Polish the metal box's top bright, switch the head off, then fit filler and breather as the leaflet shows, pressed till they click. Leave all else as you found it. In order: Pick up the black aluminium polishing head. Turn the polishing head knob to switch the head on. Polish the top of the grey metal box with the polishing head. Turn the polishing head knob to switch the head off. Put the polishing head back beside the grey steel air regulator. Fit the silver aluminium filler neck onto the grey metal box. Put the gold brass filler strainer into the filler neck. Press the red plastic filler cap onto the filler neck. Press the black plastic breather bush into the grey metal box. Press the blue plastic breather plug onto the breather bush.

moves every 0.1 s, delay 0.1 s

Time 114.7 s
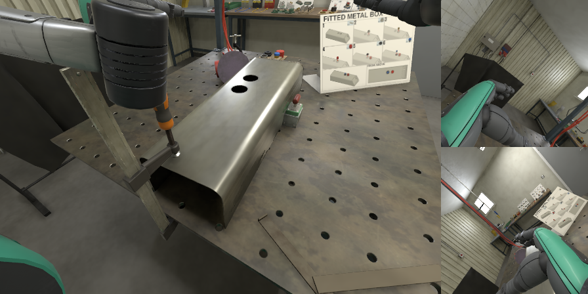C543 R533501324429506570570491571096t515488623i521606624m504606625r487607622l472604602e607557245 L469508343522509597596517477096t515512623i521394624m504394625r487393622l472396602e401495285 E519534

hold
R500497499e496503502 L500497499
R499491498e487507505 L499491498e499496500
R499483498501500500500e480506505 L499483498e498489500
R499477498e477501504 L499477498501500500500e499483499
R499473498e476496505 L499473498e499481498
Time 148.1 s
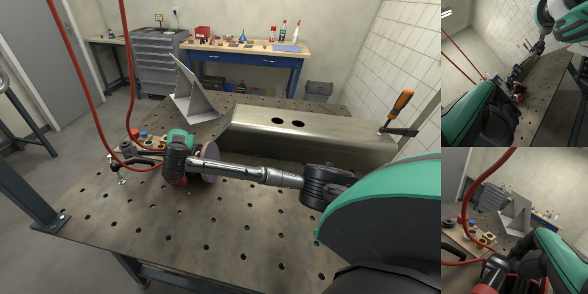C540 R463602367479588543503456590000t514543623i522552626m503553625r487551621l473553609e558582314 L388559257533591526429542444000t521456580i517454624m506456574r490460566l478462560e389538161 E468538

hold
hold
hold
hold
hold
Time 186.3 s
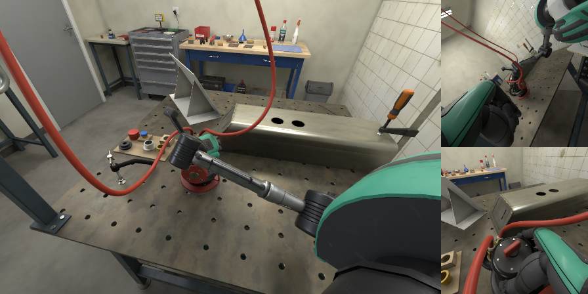C540 R482603370462577552580500559082t516504625i521604625m504599625r488597622l473593608e556593303 L388559257533591526429542444000t521456580i517454624m506456574r490460566l478462560e389538161 E468538

Rt503553485i499471504m501480499r500498500l499502499
hold
Rr500493501
hold
hold
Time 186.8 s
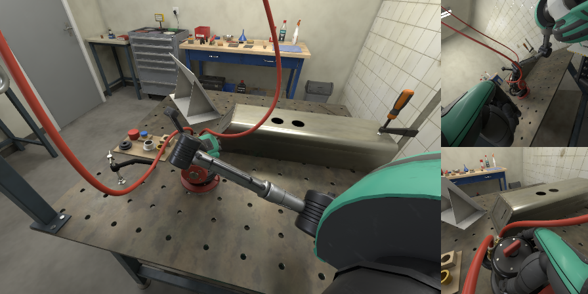C540 R482603370462577551580500559081t516505625i521603625m504598625r488596622l473592608e556593303 L388559257533591526429542444000t521456580i517454624m506456574r490460566l478462560e389538161 E468538

hold
hold
hold
R499492500
R499483499500499500500
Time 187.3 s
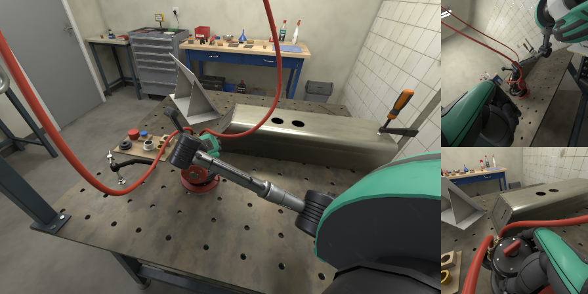C540 R482603370462577551580500559081t516505625i521603625m504598625r487595622l473592608e556593303 L388559257533591526429542444000t521456580i517454624m506456574r490460566l478462560e389538161 E468538

R499476497501494500500
R501472495502489501500i500472503m501483499e515491506
R503472490501485501500e523490504
R503478488500482500500e526491501
R502484488500481500500e528492499
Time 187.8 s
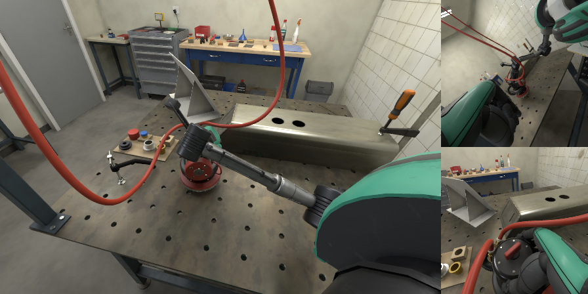C540 R482595367453577544569500573080t510504624i521599626m504598625r487596622l473592608e561591304 L388559257533591526429542444000t521456580i517454624m506456574r490460566l478462560e389538160 E468538

R501488490500481500500e528491498
R500488490500480500500e528489498
R501488490500480500500e527487499 L502499501
R501488489500481500500e526485500 L515499514499500501500
R501487490501481500500e524484500 L529497530498501502500
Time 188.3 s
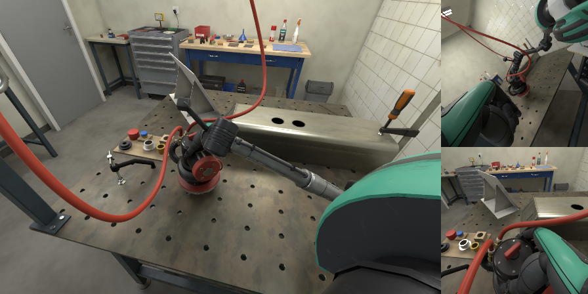C540 R481592361441577524538500592080t509504624i521599626m504598625r487596622l473592608e576585302 L389559258533591526429542444000t521456580i517454624m506456574r490460566l478462560e389538160 E468538

R501487491501481501500e523482500 L536496539498501503500
R501489492500481500500t510560481i499467499m501475498l500499500e522481500 L536497540498501503500
R500489491500481500500l500496501e520480501 L536496539499501503500
R500488490500481500500e518480501 L536496539499501503500
R500488490500481500500e516480502 L536496539499500503500
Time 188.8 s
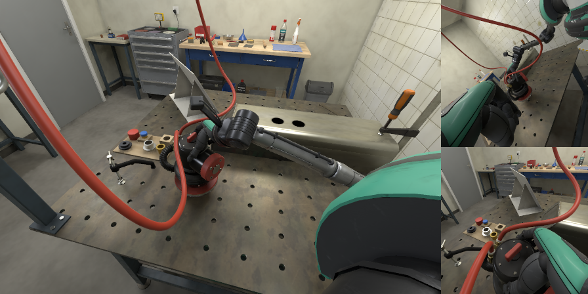C540 R480589356436577503504500600077t507503623i520593626m504597625r487596622l473586610e587577301 L407558279529593521426536444000t521456580i517454624m506456574r490460566l478462560e383533173 E468538

R500487491500481500500e514479503 L536496539499500503500
R500487492500481500500e510480505 L536496539499500503500
R500488492500482501500e508483504 L534496537499500503500
R501490495500489501500e505489503 L522497523
Re503495501
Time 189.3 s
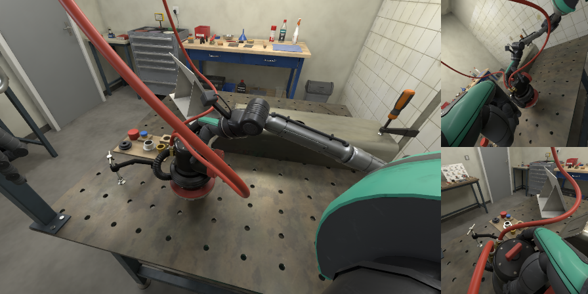C540 R479586351439577481471500596078t507503624i521594625m504597625r487596622l473585610e593568303 L425556299525595517423530443000t521456580i517454624m506456574r490460566l478462560e379524195 E468538

L500499498501500500500
hold
hold
hold
hold
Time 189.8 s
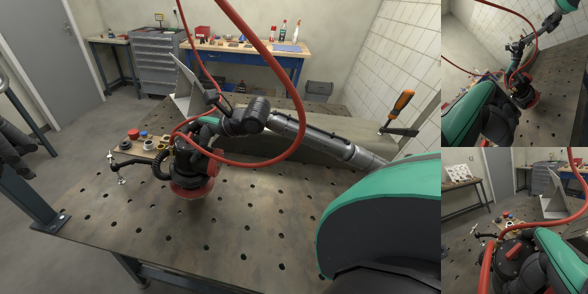C540 R479586351439577481470500595078t508503624i521595625m503597625r487596622l473585610e594567303 L426556300524595518423530444000t521456580i517454624m506456574r490460566l478462560e379524198 E468538

R502494499500499499500 L501499498
R503494498
L500498497
R502494498
hold
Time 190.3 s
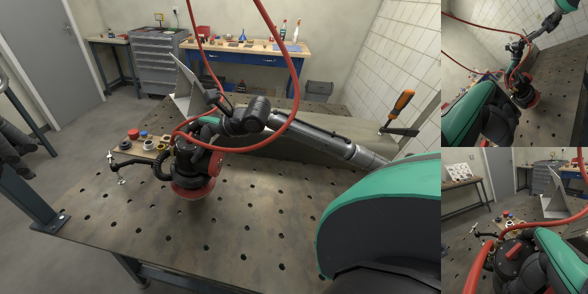C540 R480586351439577480469501595078t507504624i521595625m503597625r487596622l473585610e594567303 L426556300524595518423530444000t521456580i517454624m506456574r490460566l478462560e379524198 E468538

hold
hold
hold
hold
hold
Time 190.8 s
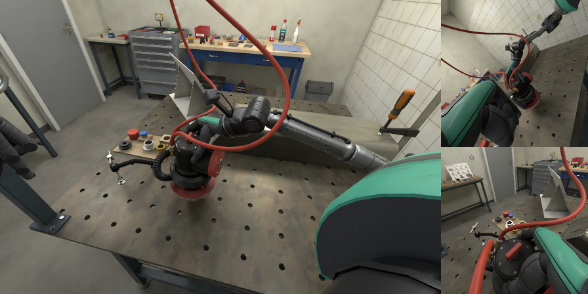C540 R480586350439577480469501595078t508504624i521595625m503597625r487596622l473586610e594567303 L426556300524595518423530444000t521456580i517454624m506456574r490460566l478462560e379523198 E468538

hold
hold
hold
hold
hold
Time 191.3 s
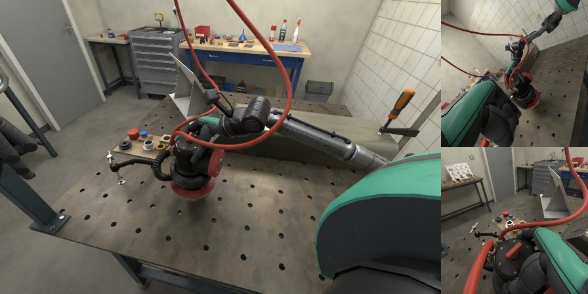C540 R480586350439577480469501595078t508504624i521595625m503597625r487596622l473586610e594567303 L426556300524595518423530444000t521456580i517454624m506456574r490460566l478462560e379524198 E468538

hold
hold
hold
hold
hold
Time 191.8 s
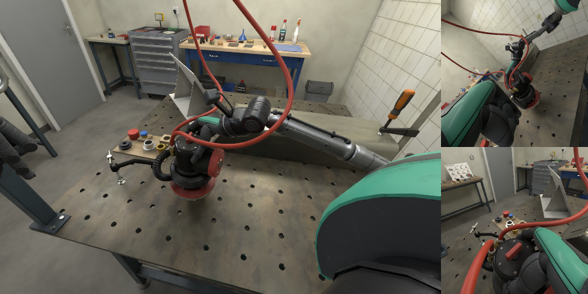C540 R480586350439577480469501595078t507504624i521595625m503597625r487596622l473586610e594567303 L426556300524595518423530444000t521456580i517454624m506456574r490460566l478462560e379524198 E468538

hold
hold
hold
hold
hold
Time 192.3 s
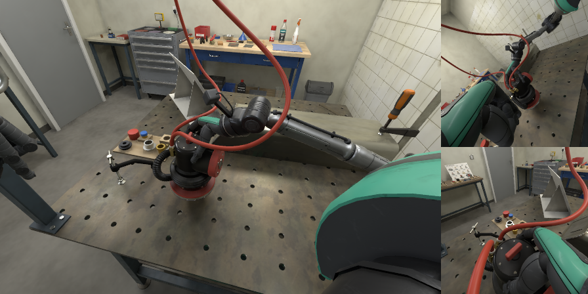C540 R480586350439577480469501595078t507504624i521595625m503597625r487596622l473586610e594567303 L426556300524595518423530444000t521456580i517454624m506456574r490460566l478462560e379524198 E468538

hold
hold
hold
hold
hold
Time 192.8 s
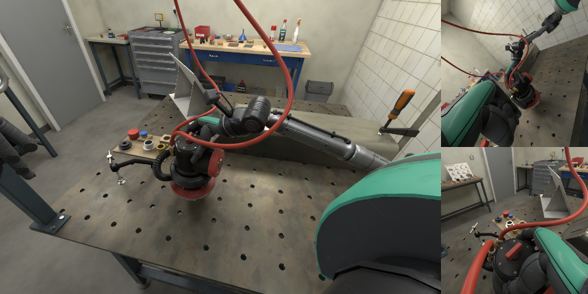C540 R480586350439577480469501595078t507504624i521595625m503597625r487596622l473586610e594567303 L426556300524595518423530444000t521456580i517454624m506456574r490460566l478462560e379524198 E468538

hold
hold
hold
hold
hold
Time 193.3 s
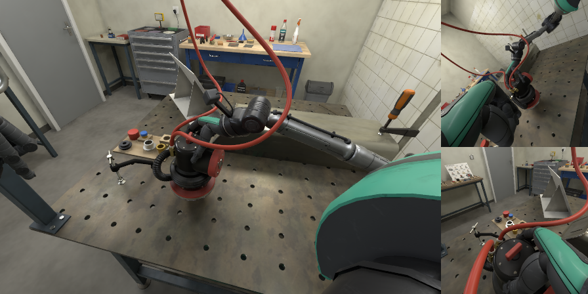C540 R480586350439577480469501595078t507504624i521595625m503597625r487596622l473586610e594567303 L426556300524595518423530444000t521456580i517454624m506456574r490460566l478462560e379524198 E468538

hold
L516498514500500501500
L531498531499501502500
L538498540498501503500
L538497540498501503500
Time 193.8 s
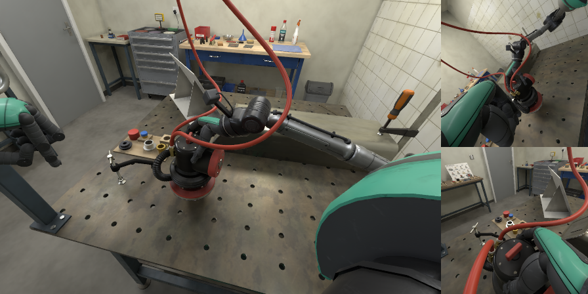C540 R480586351439577480469501595078t507504624i521595625m504597625r487596622l473587610e594567303 L434556309523596516422528444000t521456580i517454624m506456574r490460566l478462560e380521206 E468538

L538497539498500503500
L538497538499500503500
L537496538499501503500
L537497539499501503500
L538498539499500503500
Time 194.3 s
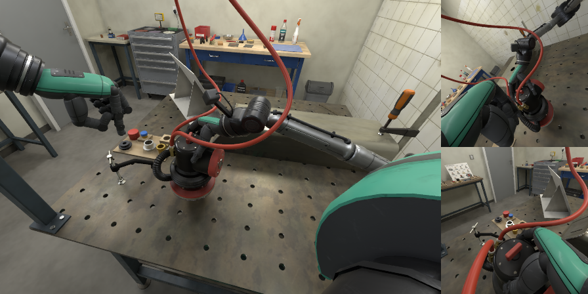C540 R480586351439577480469501595078t507504624i521595625m503597625r487596622l473587610e594567303 L453555330518598511420521444000t521456580i517454624m506456574r490460566l478462560e390514233 E468538

L538501538499500503500
L537510533
L535518526
L529521519
L521517513
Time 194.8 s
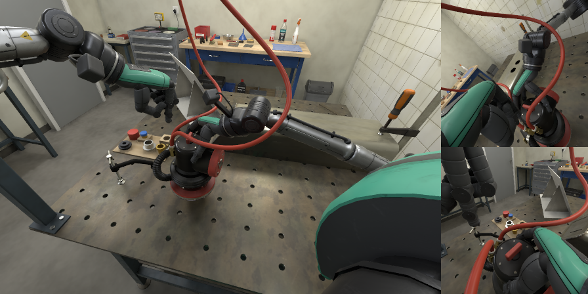C540 R479586350439577480469501595078t507504624i521595625m503597625r487596622l473587610e594567303 L471560347515599509419517445000t521456580i517454624m506456574r490460566l478462560e408514254 E468538

L512510506
hold
hold
hold
L500499498
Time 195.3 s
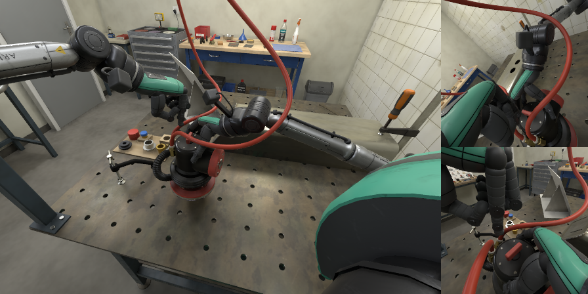C540 R480586350439577480469501595078t507504624i521595625m503597625r487596622l473587610e594567303 L476564350515598510419518444000t521456580i517454624m506456574r490460566l478462560e412517258 E468538

hold
hold
hold
hold
hold
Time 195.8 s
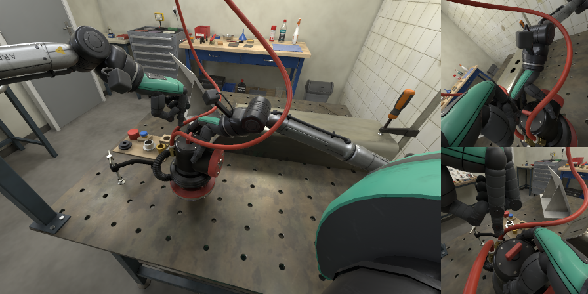C540 R480586350439577480469501595078t507504624i521595625m503597625r487596622l473587610e594567303 L476564350515598510419518444000t521456580i517454624m506456574r490460566l478462560e412517258 E468538

hold
hold
hold
hold
hold
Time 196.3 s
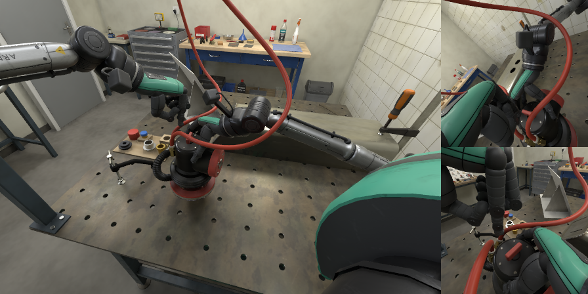C540 R480586350439577480469501595078t507504624i521595625m503597625r487596622l473587610e594567303 L476564350515598510419518444000t521456580i517454624m506456574r490460566l478462560e412517258 E468538

hold
hold
hold
hold
hold
L500513499
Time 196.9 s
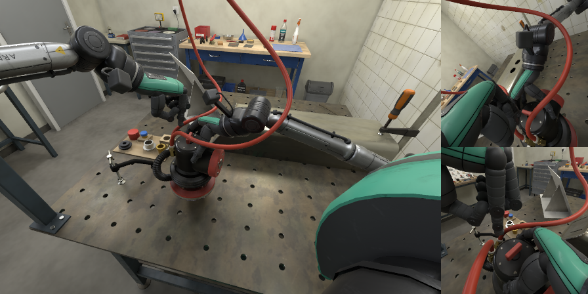C540 R480586350439577480469501595078t507504624i521595625m503597625r487596622l473587610e594567303 L476564350515598510419518444000t521456580i517454624m506456574r490460566l478462560e412517258 E468538

L499526501
L499527500
L499518500
L500511499
L501506497
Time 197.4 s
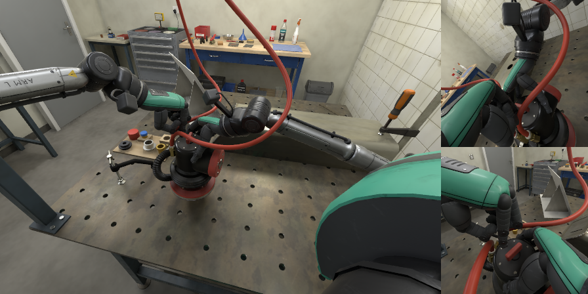C540 R480586350439577480469501595078t507504624i521595625m503597625r487596622l473587610e594567303 L475574351515598510419518444000t521456580i517454624m506456574r490460566l478462560e412522259 E468538

L501502494
L502500491
L504500490
L506500490
L508500492
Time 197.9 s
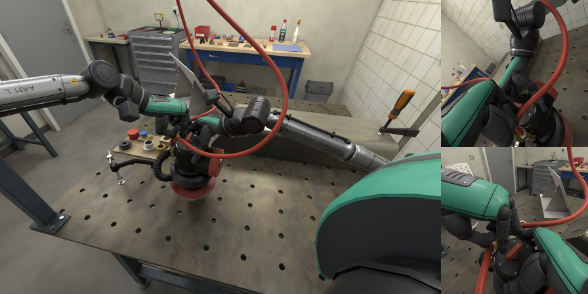C540 R479586350439577480469501595078t506504623i521595625m504597626r487596622l473587610e594567303 L476576349515598510419518444000t521456580i517454624m506456574r490460566l478462560e411522258 E468538

L510499494
L512499495
L511499497
L511499499
L510499501
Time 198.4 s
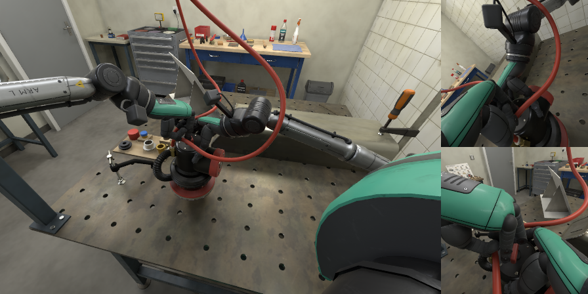C540 R480586350439577480469500595078t505504623i521595625m504598626r487597622l473587610e594567303 L480577348515598510419518444000t521456580i518455624m506456574r490460566l478462560e412521259 E468538

L509499503i499497501
L508499504t501499500
Li499495502
hold
Lt501498499i499494502
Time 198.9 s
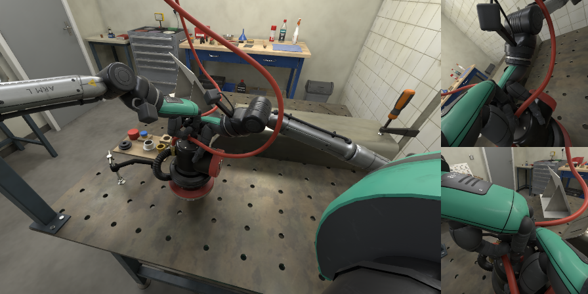C540 R480586351439576480469501595078t505504623i521595625m503598626r487597622l473587610e594567303 L483577349515598510419518444000t521457581i518454624m506457574r490460566l478462560e415521261 E468538

L502497498m500499501
L499493495
L497486492
L497476493
L500471495t500499499i500501500
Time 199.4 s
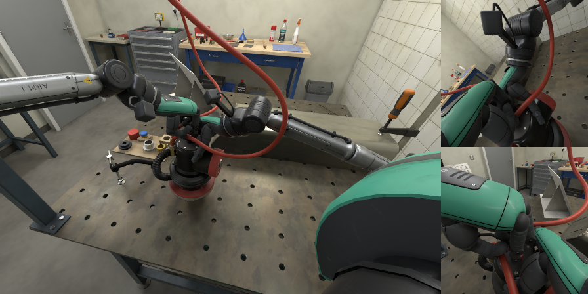C540 R480586351439576480469501595078t506504624i521595625m503598626r487596622l473587610e594567303 L482574348515598510419518444000t522456581i517449625m506456574r490460566l478462560e413519259 E468538

L501479497i500503499
L501491498t499501500
hold
Li500501500
hold
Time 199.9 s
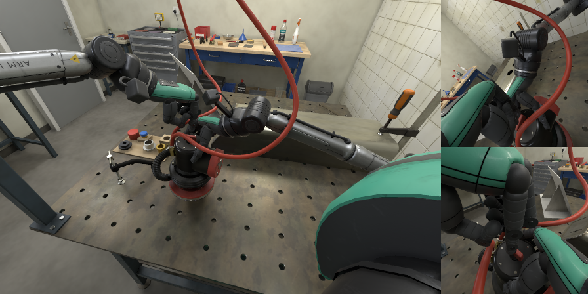C540 R479586350439577480469501595078t507504624i521595625m503598626r487596622l473587610e594567303 L482566348515598510419518444000t521456580i517451625m506456575r490460566l478462560e413516258 E468538

hold
L500499497
L500499496
hold
hold
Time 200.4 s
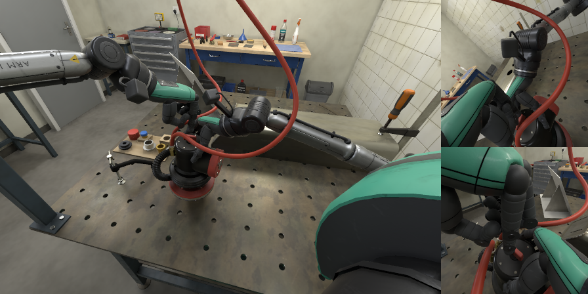C540 R479586350439577480469501595078t507504624i521595625m503598626r487596622l473587610e594567303 L482567347515598510419518444000t521456580i517453624m506456575r490460566l478462560e413516258 E468538

hold
hold
hold
hold
hold
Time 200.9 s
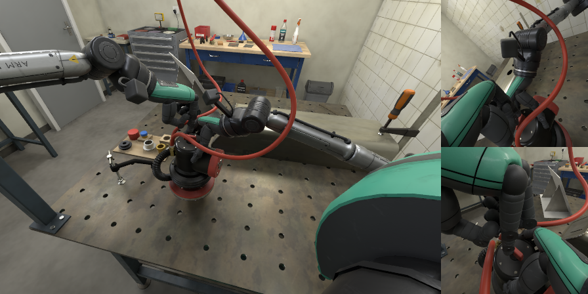C540 R480586350439577480469501595078t507504624i521595625m503598626r487596622l473587610e594567303 L482567347515598510419518444000t521456580i517453624m506456575r490460566l478462560e413516258 E468538

hold
hold
hold
hold
hold
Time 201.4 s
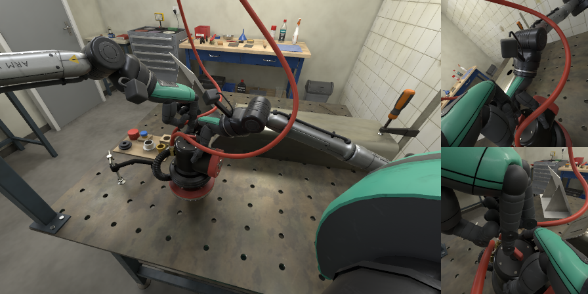C540 R480586350439577480469501595078t507504624i521595625m503598626r487596622l473587610e594567303 L482567347515598510419518444000t521456580i517453624m506456575r490460566l478462560e413516258 E468538

L500498498
hold
hold
hold
hold
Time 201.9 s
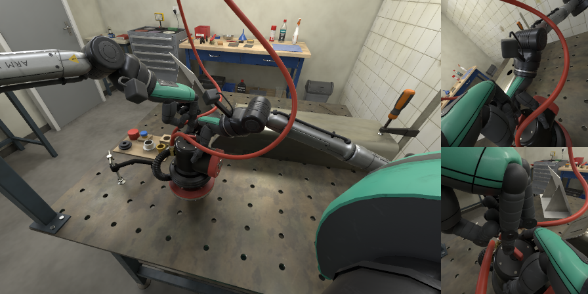C540 R480586350439577480469501595078t507504624i521595625m503598626r487596622l473587610e594567303 L482566347515598510419518444000t521456580i517453624m506456575r490460566l478462560e413516258 E468538

hold
hold
hold
hold
hold
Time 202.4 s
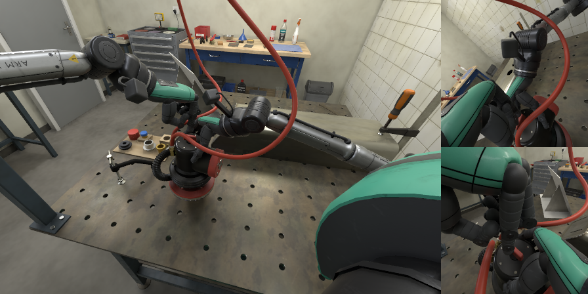C540 R480586350439577480469501595078t507504624i521595625m503598626r487596622l473587610e594567303 L482566347515598510419518444000t521456580i517453624m506456575r490460566l478462560e413516258 E468538

hold
hold
hold
hold
hold
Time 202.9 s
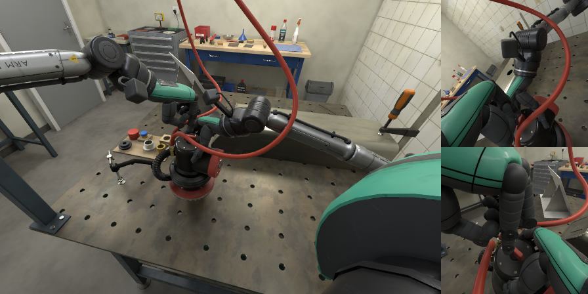C540 R480586350439577480469501595078t507504624i521595625m503598626r487596622l473587610e594567303 L482566347515598510419518444000t521456580i517453624m506456575r490460566l478462560e413516258 E468538

hold
hold
hold
hold
hold
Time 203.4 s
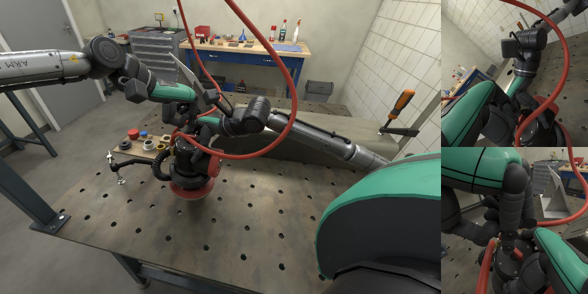C540 R480586350439577480469501595078t507504624i521595625m503598626r487596622l473587610e594567303 L482566347515598510419518444000t521456580i517453624m506456575r490460566l478462560e413516258 E468538

L485488487
L470478476
L462476469
R502492498501501500500 L462481465501500499500
R513487502501503500500 L462488463501500498500
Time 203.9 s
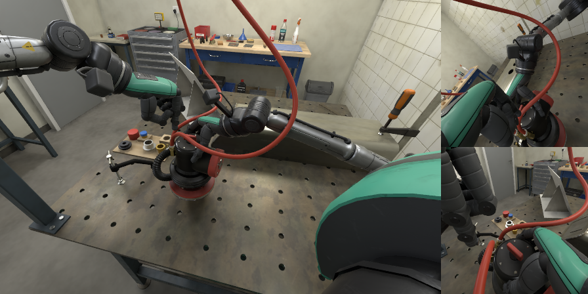C540 R480586350439577480469501595078t507504624i521595625m503598626r487596622l473587610e594567303 L472560340515598510419518444000t521456580i517453624m506456575r490460566l478462560e404512249 E468538

R525481506501505499500 L463495462501500498500
R533476508500507499500 L467498463501500498500
R535475508500508500500e522477485 L470498465501499498500
R537472509501508500500e514504479 L470498465502499498500
R542471511501510499500e508521476 L466498462502500498500
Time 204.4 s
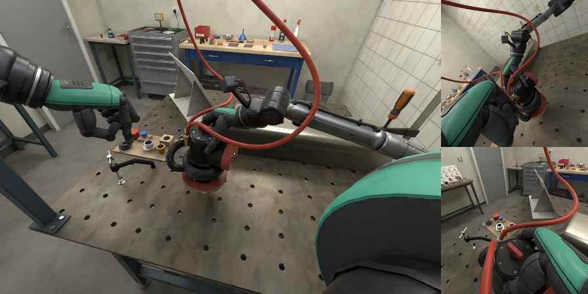C540 R491579354437577486479500598078t507504624i521595625m503598626r487596622l473587610e602557298 L453558322518597513420523444000t521456580i517453624m506456575r490460566l478462560e388514228 E468538

R546469512501511499500e505522477 L463499460501500497500
R547469512500511499500e503518482 L463499460501499497500
R547469512500511499500e502514486 L463499460502499497500
R547468513500511499500e502509490 L463498460502500497500
R547469512500510499500e502505493 L463498460501500497500
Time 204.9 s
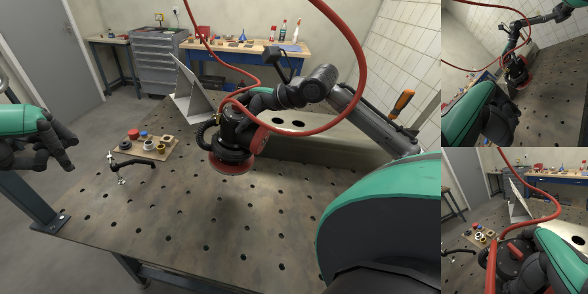C540 R514567361436577499498500600078t508504624i521595625m503598626r487596622l473587610e605568287 L435557304523596518423529443000t521456580i517453624m506456575r490460566l478462560e380521203 E468538

R546469512500510499500e502503496 L463499460501500498500
R547472513500511499500e502502497 L463500459502500498500
R548476514501513499500e501502497 L462499459502499497500
R550482514500513500500e501503495 L462499460501499497500
R550486515500513500500e502502495 L462499460501500497500
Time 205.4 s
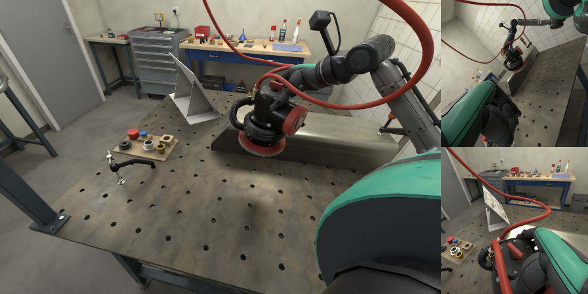C540 R538555369437577512518500598078t508504624i521595625m503598626r487596622l473587610e605570284 L415557284527594522425534443000t521456580i517453624m506456575r490460566l478462560e381530179 E468538

R550490516500514499500e502501496 L463499460502500497500
R550493516500515499500e502502496 L462500460502499497500
R549494516501515499500e502500497 L462499460
R549495516501515499500e502499498 L462499460501500498500
R549495516500514499500e502497500 L470499468502500498500
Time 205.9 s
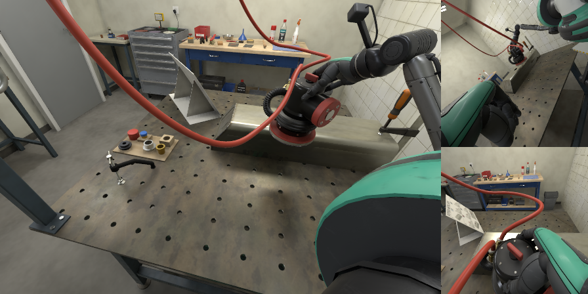C540 R564554379442577527543500590078t507504624i521595625m503598626r487596622l473587610e605572281 L395557264531592525428540443000t521456580i517453624m506456575r490460566l478462560e387537163 E468538

R549495516500514499500e502495502 L484500482
R549494516500515499500e503493503
R549494516500515499500e503492504
R548494516501515499500e503491506
R547493516501515499500e503489507
